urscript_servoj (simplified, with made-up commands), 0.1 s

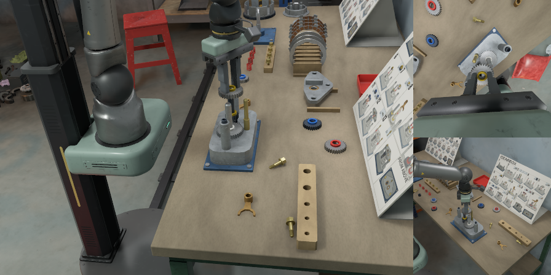R joints 36 -1 14 111 1 70 17, 393 -140 161, 0 1 -100, -63 -78 -1, 23. Torso joints 342. Camera 550 -1071 638, -20 81 -55, 98 18 -9
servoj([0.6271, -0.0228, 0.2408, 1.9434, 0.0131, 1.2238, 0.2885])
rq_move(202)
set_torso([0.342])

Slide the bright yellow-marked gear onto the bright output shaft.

servoj([0.6490, -0.0089, 0.2126, 1.9318, 0.0077, 1.2203, 0.2551])
rq_move(255)
